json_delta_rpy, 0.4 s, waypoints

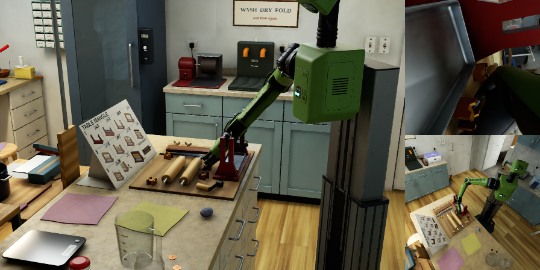R 296 -508 29, 58 -36 -73, 53 85 0, 28, tips 15 17 125, 15 76 126, 6 44 74, -10 40 66. Base. Camera 899 1392 889, -28 -90 -34, -95 30 -1

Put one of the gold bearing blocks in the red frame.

{"arm": {"position": {"x": 0.1, "y": 0.2, "z": -0.3}, "rotation": {"roll": 0.1, "pitch": 0.1, "yaw": 0.2}, "grip": 0.03, "thumb": {"thumb_x": 0.4, "thumb_y": 14.4, "thumb_z": -2.2}, "index": {"index_x": 0.9, "index_y": -15.4, "index_z": -2.1}, "middle": {"middle_x": 0.0, "middle_y": 0.0, "middle_z": -1.6}, "ring": {"ring_x": 0.0, "ring_y": 0.0, "ring_z": -1.0}}}
